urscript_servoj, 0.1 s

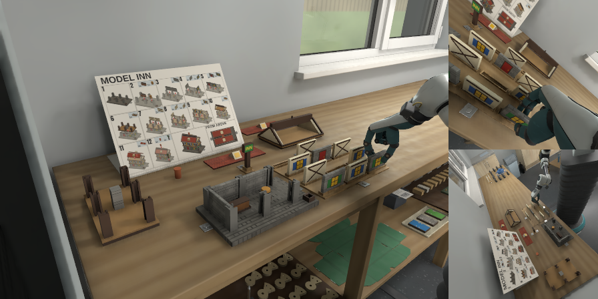R joints -43 25 120 -19 -61 76, 205 -386 42, 0 0 -100, 65 -76 0, 19, tips 15 30 124, 24 64 126, 6 64 126, -10 40 66, -21 39 59. Torso joints 463. Base. Camera 544 417 400, 11 -91 -40, -99 -11 -2
servoj([-0.7477, 0.4293, 2.0887, -0.3279, -1.0726, 1.3339])
rq_move(205)
set_thumb([0.015, 0.030, 0.124])
set_index([0.024, 0.064, 0.126])
set_middle([0.006, 0.064, 0.126])
set_ring([-0.010, 0.040, 0.066])
set_little([-0.021, 0.039, 0.059])
set_torso([0.463])
set_base([0.000, 0.000, 0.0000])

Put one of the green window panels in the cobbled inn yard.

rq_move(221)
set_thumb([0.015, 0.034, 0.125])
set_index([0.024, 0.058, 0.126])
set_middle([0.006, 0.058, 0.126])
